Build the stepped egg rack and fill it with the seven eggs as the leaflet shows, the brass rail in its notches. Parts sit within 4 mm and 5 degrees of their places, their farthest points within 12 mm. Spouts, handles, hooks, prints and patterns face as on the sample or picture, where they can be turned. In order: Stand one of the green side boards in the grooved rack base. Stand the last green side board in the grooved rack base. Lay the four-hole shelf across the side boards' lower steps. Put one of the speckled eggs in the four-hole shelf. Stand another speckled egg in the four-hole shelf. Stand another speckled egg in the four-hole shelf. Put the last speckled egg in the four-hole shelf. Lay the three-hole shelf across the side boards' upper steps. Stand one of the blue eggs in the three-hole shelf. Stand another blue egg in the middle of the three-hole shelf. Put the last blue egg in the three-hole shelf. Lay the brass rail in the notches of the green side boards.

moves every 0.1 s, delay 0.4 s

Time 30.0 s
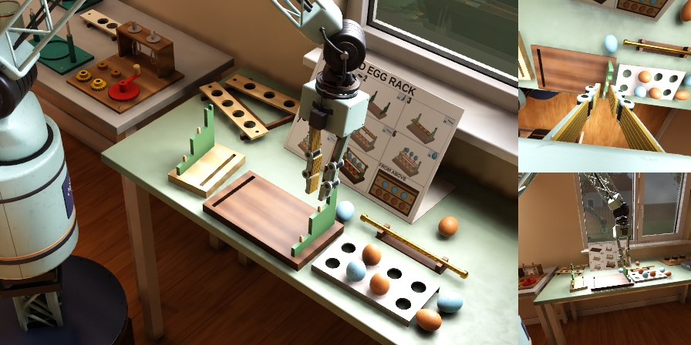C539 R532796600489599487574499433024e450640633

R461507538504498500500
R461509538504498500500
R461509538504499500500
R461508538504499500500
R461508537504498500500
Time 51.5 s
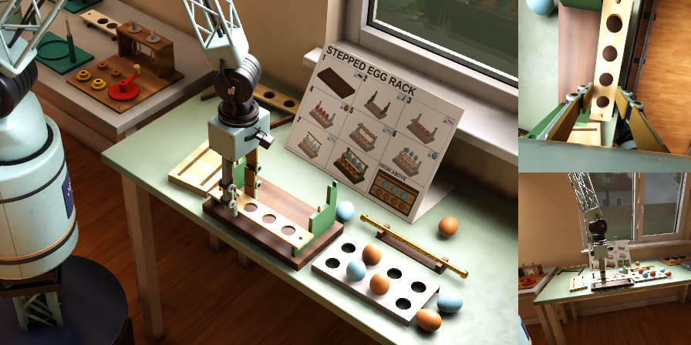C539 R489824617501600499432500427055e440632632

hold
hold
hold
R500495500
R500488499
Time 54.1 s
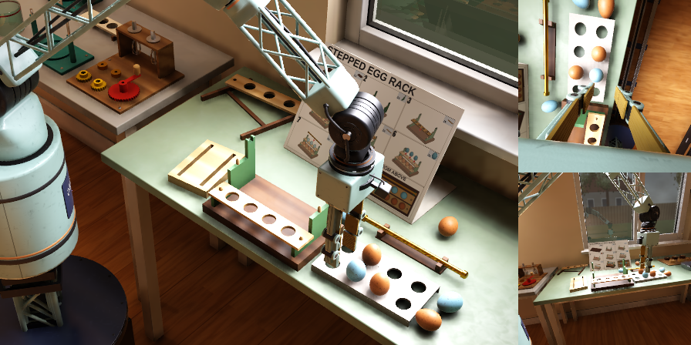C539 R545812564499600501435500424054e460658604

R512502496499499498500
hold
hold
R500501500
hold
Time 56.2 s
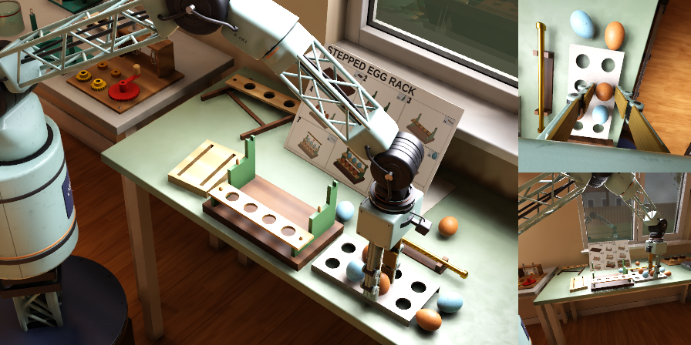C539 R564829556500600500436500423054e475679598

hold
hold
hold
hold
R500495500500500500497
R500488500
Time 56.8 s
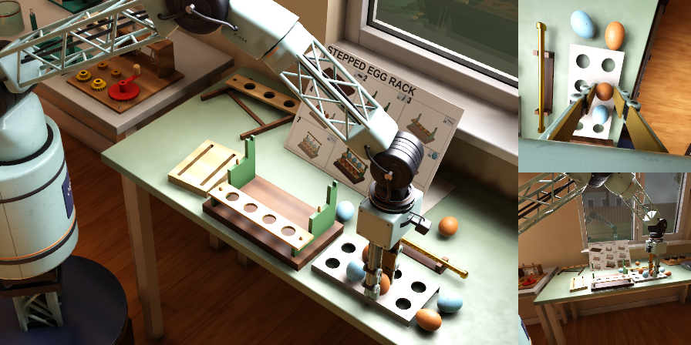C539 R564829556500600500436500423043e475679598

R499476501
R495467503
R486460509500501500500
R478459516
R469466523500501501500
R464476527
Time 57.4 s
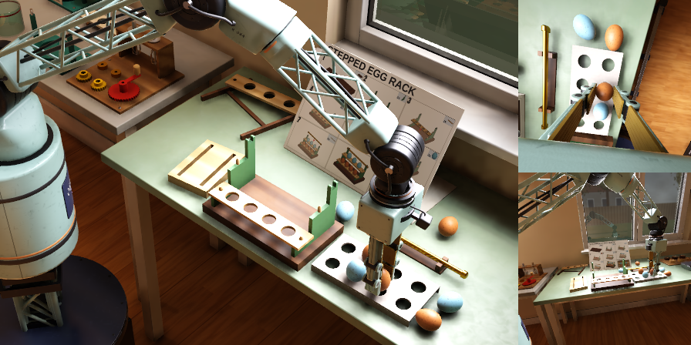C539 R564824556501600500436501423042e473676599

R459484530
R457489530501501502500
R456494531
R456496531501501502500
R457500531501501502500
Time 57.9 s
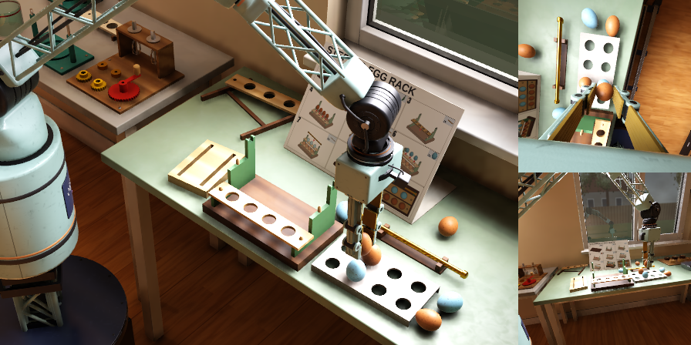C539 R551805566502600499434501424042e460656607

R458505530
R464516526501501502500
R472524520
R484529512
R493527505
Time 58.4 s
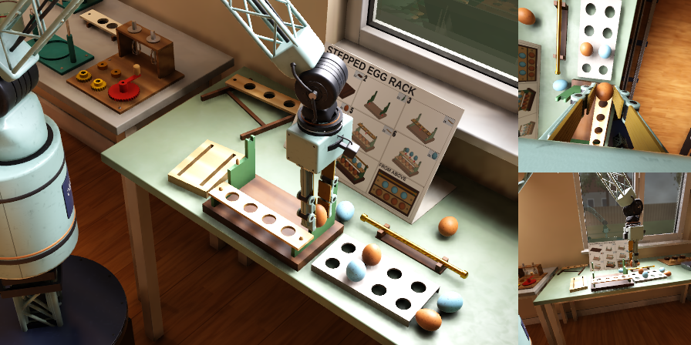C539 R528802583502600499433501426042e445639618

R499519501
R500510500
R500504500
R500502500
hold
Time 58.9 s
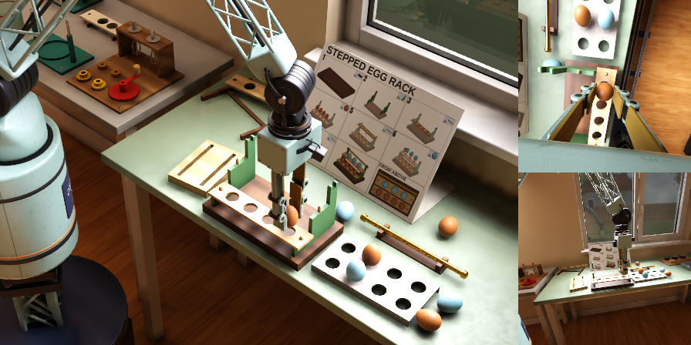C539 R515814593501600499433500426042e445638620

hold
R500504500
R500507500
R501507500
R500504501
hold
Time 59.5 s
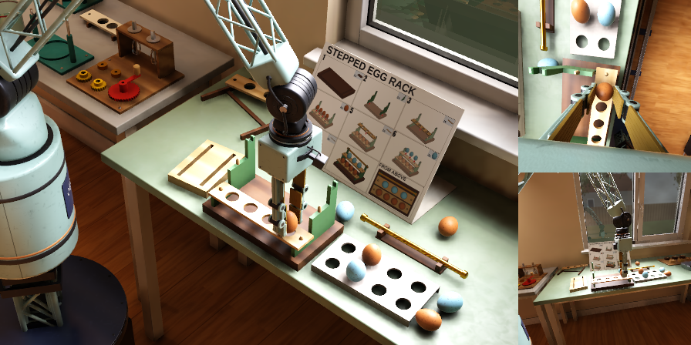C539 R515817593500600500433500426042e447640619

hold
R500501500500500500511
hold
hold
hold
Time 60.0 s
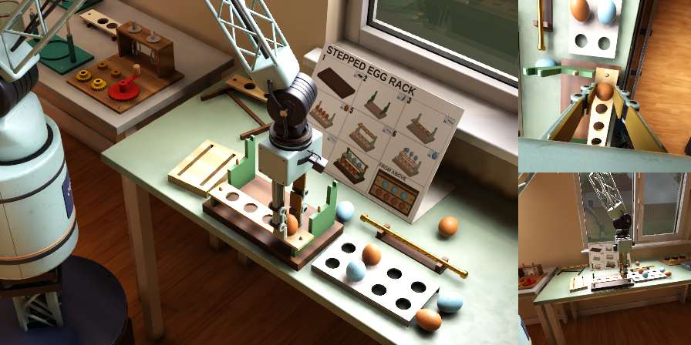C539 R516820593500600500433500426042e448641619

hold
hold
R500494500
R500487500
R501474499
R505465496
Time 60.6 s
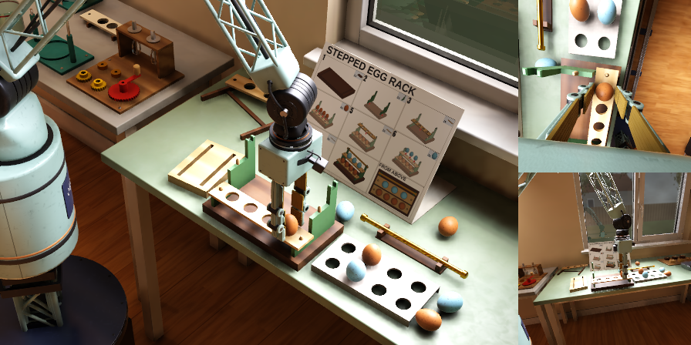C539 R516820593500600500433500426054e448641619

R517465485501499498500
R531474474501499496500
R540490467501498496500
R543502465500498495500
R544509463500498494500
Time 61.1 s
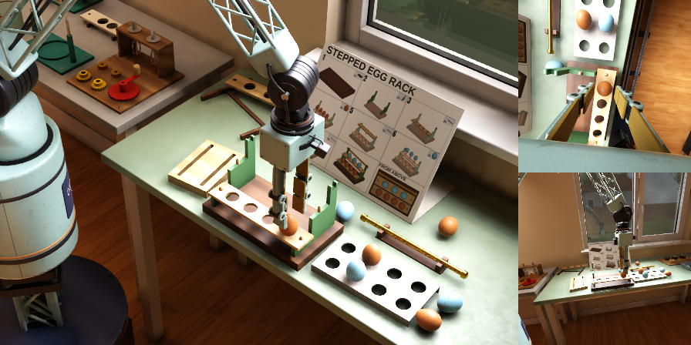C539 R517807591501600499433501426053e443637621

R543511463500498493500
R544513463499498493500
R544513464499498493500
R543512464499498492500
R543513463499498492500
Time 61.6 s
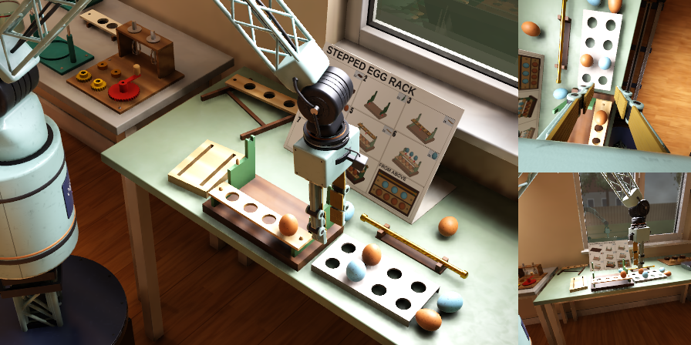C539 R538804573509600501436507424053e448643612

R544513463498498492500
R544513463498498492500
R542512466499498492500
R538512468499498493500
R532510472499499494500
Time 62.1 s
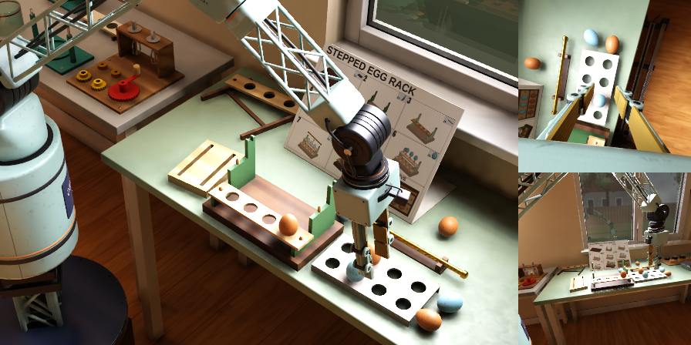C539 R561811553517598502440513421053e459660599

R526508478498500495500
R517505486
R510503493
R505502496
R503502498
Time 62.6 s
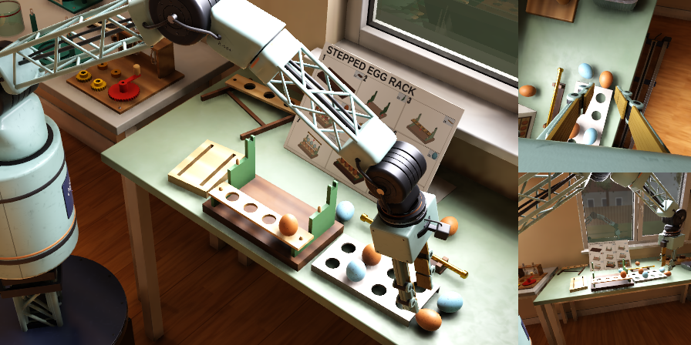C539 R580816536525597503444517419053e468678587

hold
R500500499500500499500
hold
R500500500
R500501501
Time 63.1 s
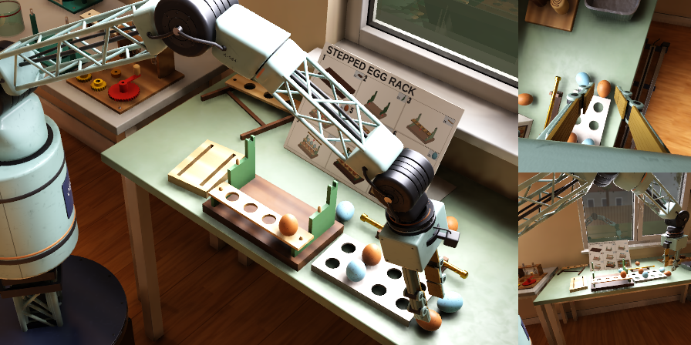C539 R584817533527596501444517419053e471683585

R500504501
R501509501
R502518503500501499500
R502525504
R502526503
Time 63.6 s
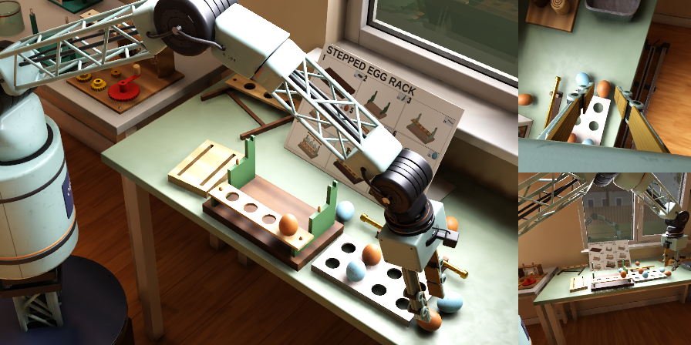C539 R584818533528596501444517419053e470683585

R502523503
R502515502
R501509502499500500500
hold
hold
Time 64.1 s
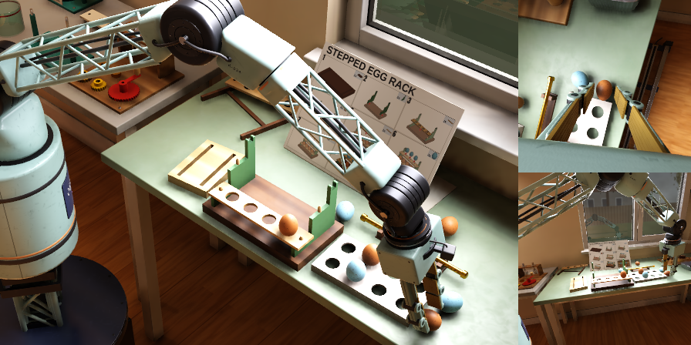C539 R585829534528596501443518420053e473687585

hold
hold
R500501500500500500487
hold
R500500500
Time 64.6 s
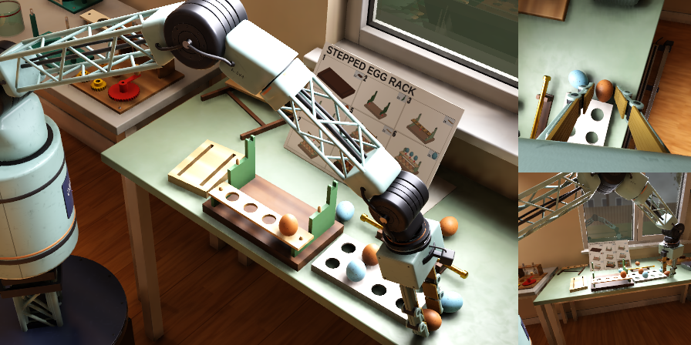C539 R586832535528596500443517419053e474689585

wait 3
R500500500500500500497
hold
hold
R500494500
R499487501
R493477505502500501500
R486471511504501502500
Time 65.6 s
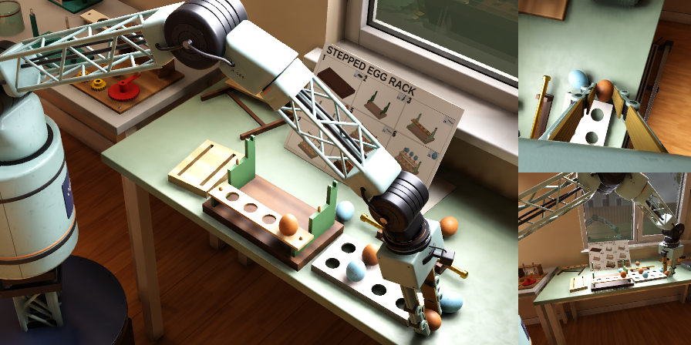C539 R586832535528596500443517419042e474690585

R475470519508503504500
R466474527512504507500
R460480532515504509500
R459483533517504510500
R458485533517504511500
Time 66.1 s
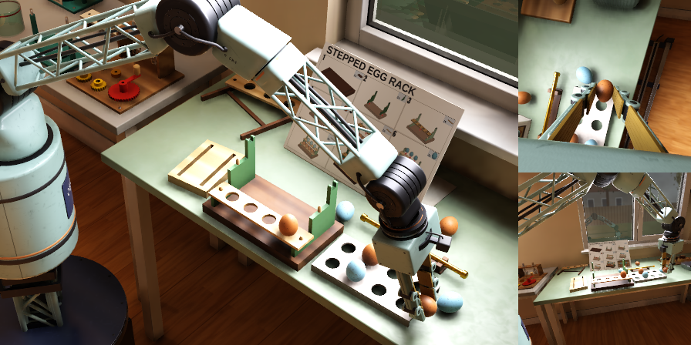C539 R581822538527596504442519421042e471683586

R457486533517504512500
R457486534517504512500
R458487534517504512500
R457486534517503513500
R458486533517503513500
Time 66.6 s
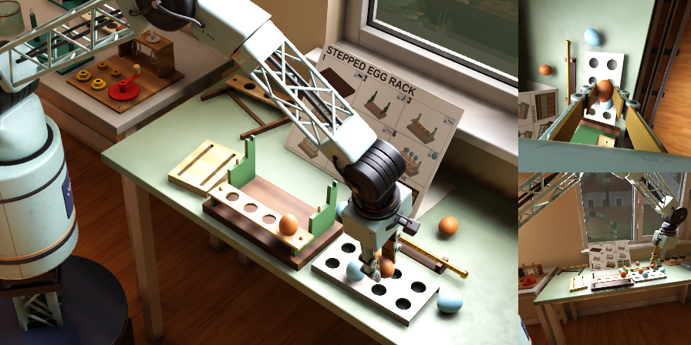C539 R560812556515595526432529433042e462671587

R457486533517503514500
R457486533517503514500
R458487533516503514500
R458486533516502514500
R457486534516502514500
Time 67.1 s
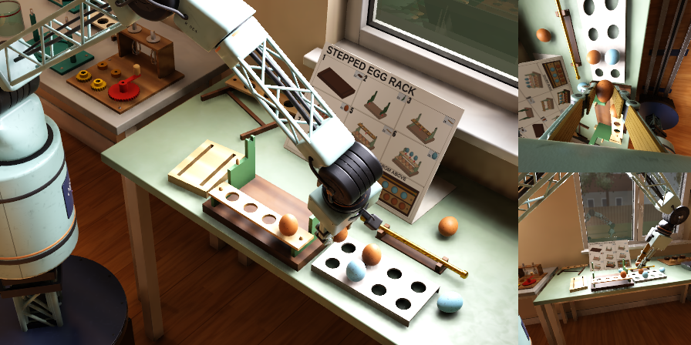C539 R538804575501586551421532448042e457665586

R458486533516502514500
R457485533515501515500
R458486533515501515500
R458491533515501515500
R457499533515500515500
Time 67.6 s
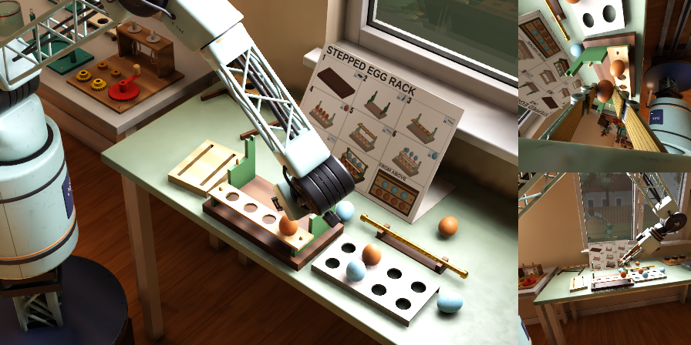C539 R515797594489568572411526462042e453662584

R462514530515500515500
R468528525514499515500
R479540516512499512500
R488543509509499509500
R494539503504499505500
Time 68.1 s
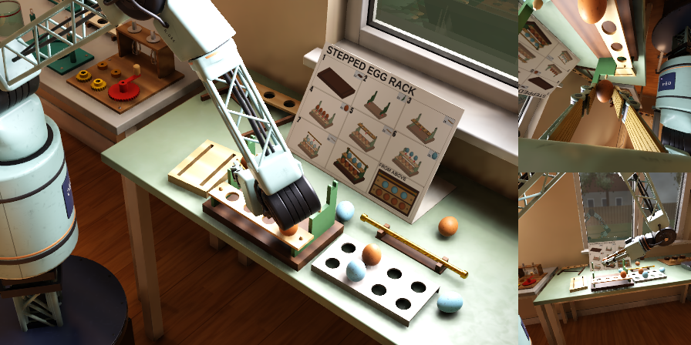C539 R493793612478544587405513470042e452663582

R498531501501499502500
R499519500
R501511500
R500505500
R500503500
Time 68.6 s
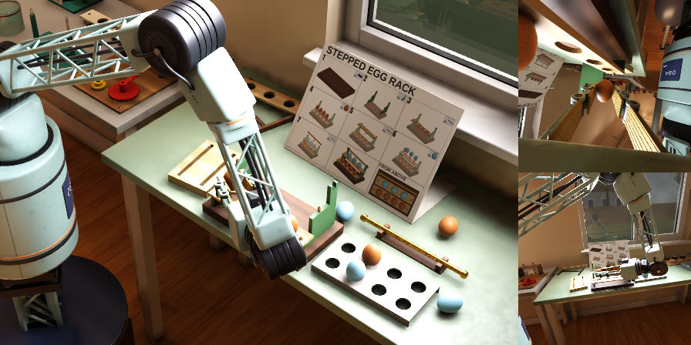C539 R485813618472525593404502471042e464686573

hold
hold
R501504500
R501507500
R500507500
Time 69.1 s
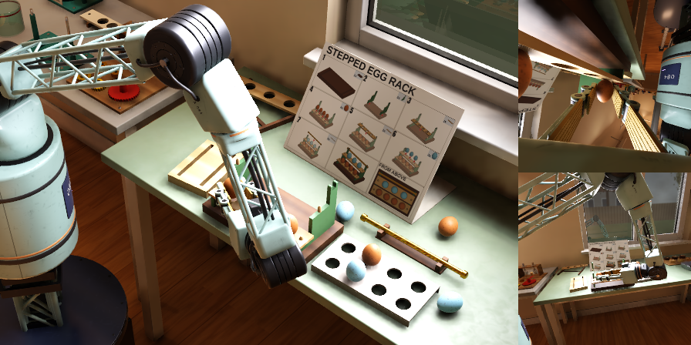C539 R485818618472525593405502470042e467691571

R500504500
R500502500
hold
hold
R500501499500500500511
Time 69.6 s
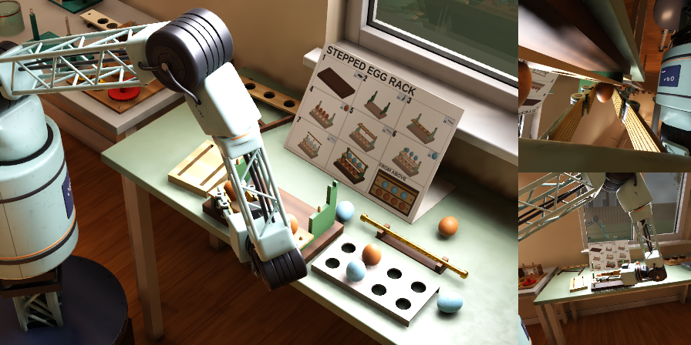C539 R485821619472525592405502470042e467693571

hold
hold
R500500500
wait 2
R500495500
R500487500
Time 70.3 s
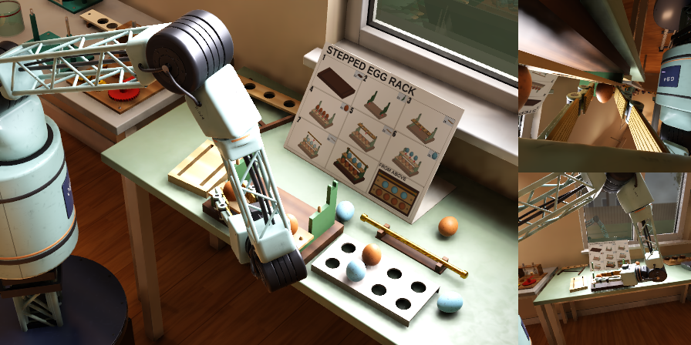C539 R485821618472525593405502470054e467693570

R500475501499500500500
R503465502498501501500
R512461508493501502500
R522464515488501503500
R533477522485502504500
R541492522484503505500
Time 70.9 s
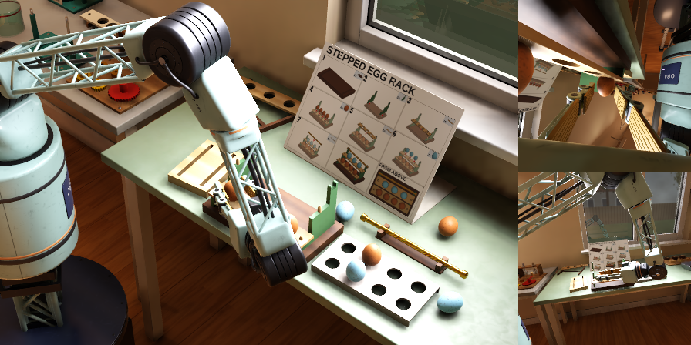C539 R485815618472526592404502470054e465688572

R547502516483504505500
R549504509483505504500
R551504501483507503500
R551505497482507502500
R550504493482508501500
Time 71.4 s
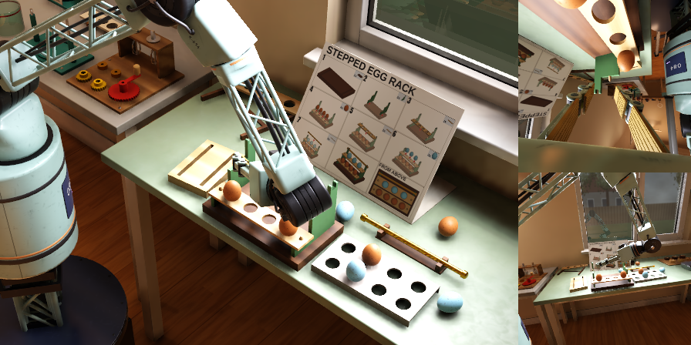C539 R499801626472544585404489474054e462668590

R550504491482508501500
R550504489482508500500
R551505489482509500500
R549505489482509500500
R550506489482509499500
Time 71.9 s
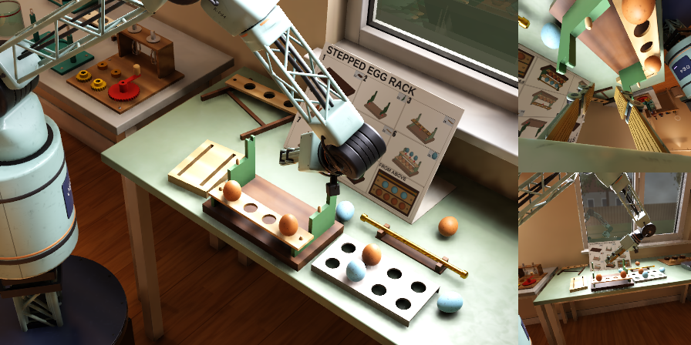C539 R526802626474567569404474489054e468666604

R550506489482509498500
R550505488482509498500
R550505488482509498500
R550506489482510497500
R549505489482510496500
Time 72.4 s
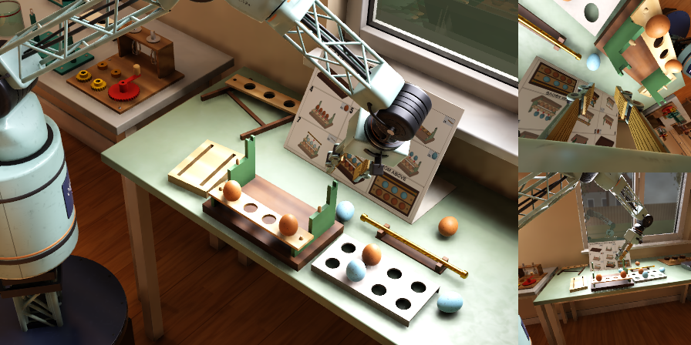C539 R553804620479585548405470512054e475671613

R550505488482509496500
R550507488482509495500
R550509488482509495500
R547511489484508494500
R544515489486507495500
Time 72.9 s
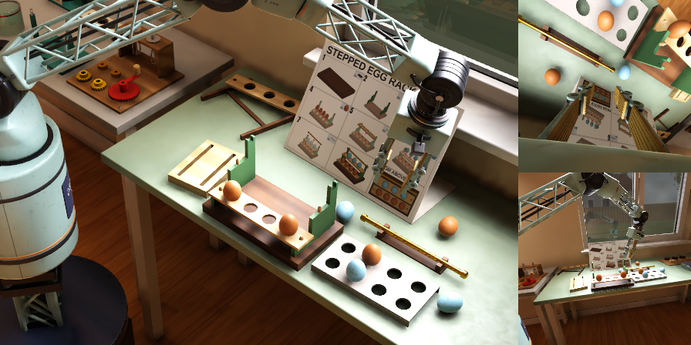C539 R579805613485596522410478536054e485682622

R533518491490505496500
R524522494494503497500
R513518495496501497500
R506514497
R501507498
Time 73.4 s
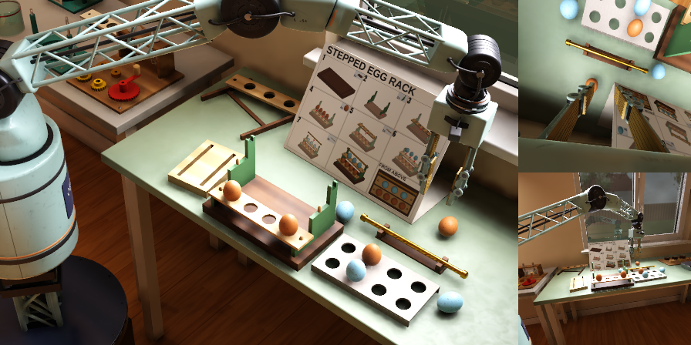C539 R605809607491599496416494554054e498704631

hold
hold
hold
hold
hold
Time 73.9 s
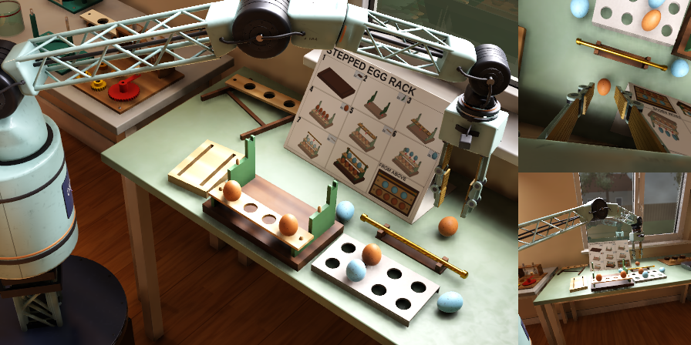C539 R612817605493599490417500556054e502714632

R500504500501500500500
R500510500501500499500
R500519500501500499500
R500524501
R501526500
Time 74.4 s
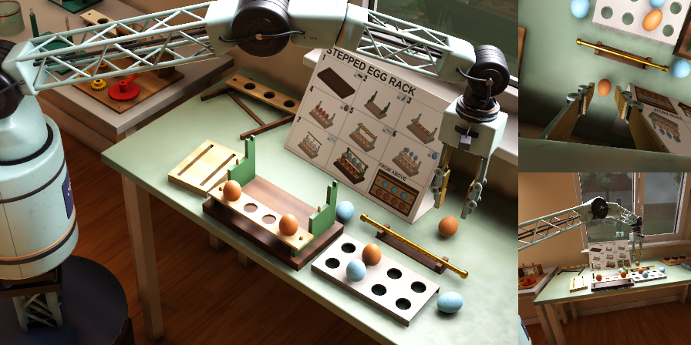C539 R611817605494599490417500556054e502713632

R500522500
R500514500
R500509500
R500504500
hold
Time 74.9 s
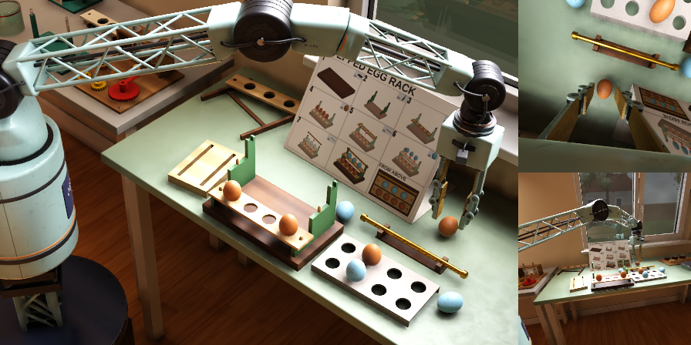C539 R612827605494599491417500556054e503716631

hold
R501500500501500500487
hold
hold
hold
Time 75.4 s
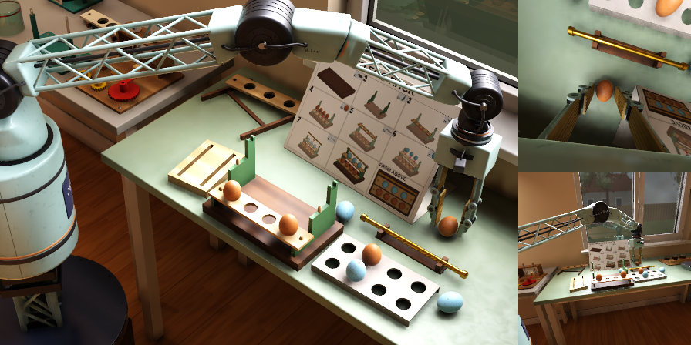C539 R611832605494599491417500556054e503718631

R500500500500500500497
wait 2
R499494500
R499487500
R497474501502499499500
R493464502505498500500
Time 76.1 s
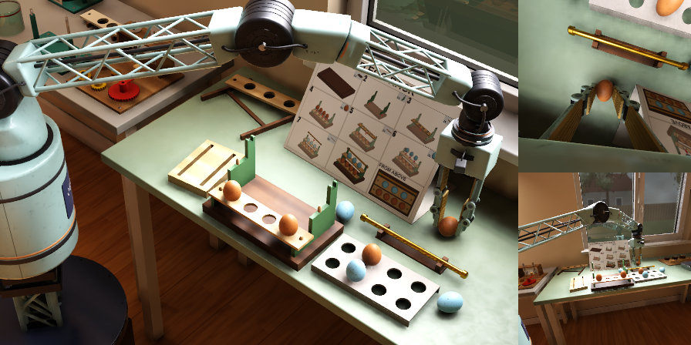C539 R612832605494600492417500556042e504719631

R483456503510497500500
R473459507515496500500
R462465509518495499500
R455473511520494499500
R451482512520494499500
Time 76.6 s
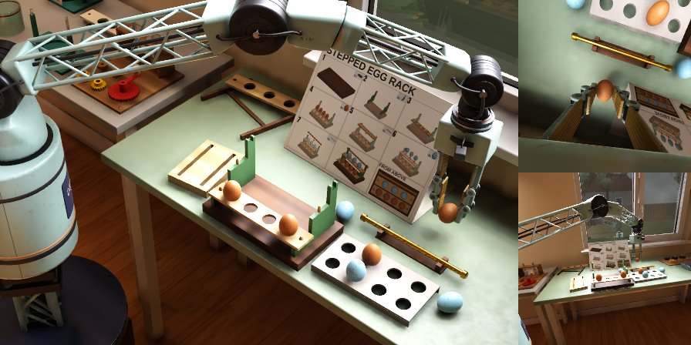C539 R609819606495600497416498554042e501711630

R450487513520494499500
R448489513521494499500
R448490511521495498500
R448490509520495498500
R448490507520494498500
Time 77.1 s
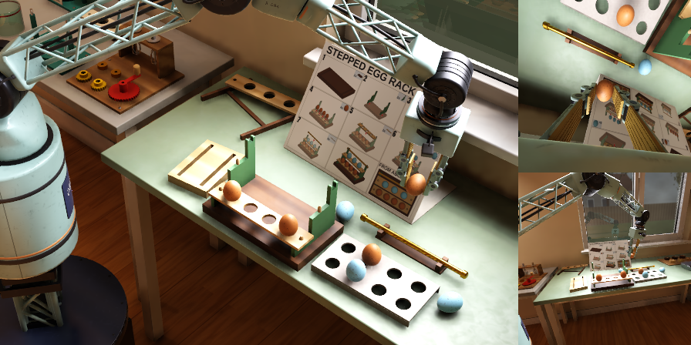C539 R587805612499596527411487543042e485682620

R447490504520494498500
R447490501520494498500
R447490498520494497500
R448491495520495497500
R448491491520495497500
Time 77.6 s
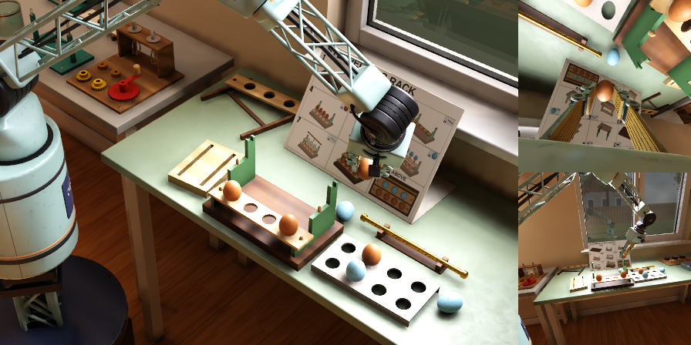C539 R560799618503582558406483529042e469665609

R449491489520495496500
R450491487520495495500
R449492487520495495500
R449497486520496495500
R450504487520496495500
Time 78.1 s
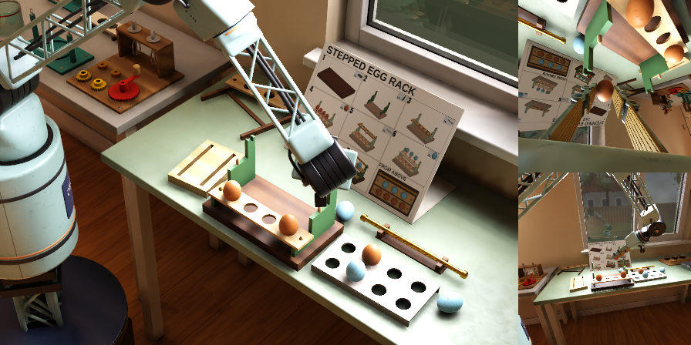C539 R531794616505558582402485516042e457661593

R456518487520496495500
R463531490519496495500
R474541493516497495500
R484545496512497496500
R494541499507498498500
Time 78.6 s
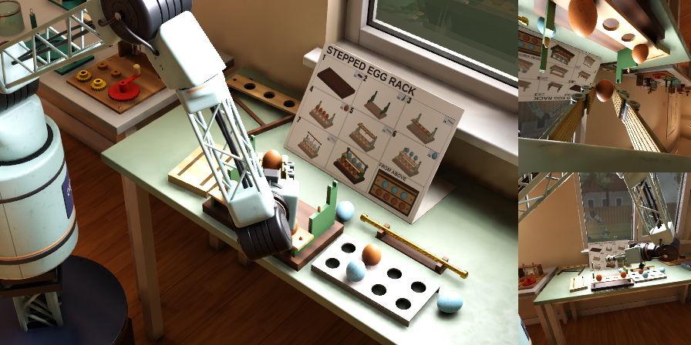C539 R504793610507526596401495509042e450669573

R498533500503499500500
R499520501
R500512500
R500505500
R500503500
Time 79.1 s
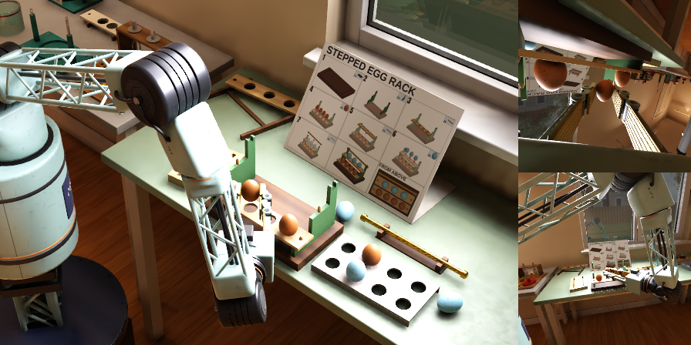C539 R494814608506503600400501506042e457699554

hold
hold
hold
R501504500
R501508500
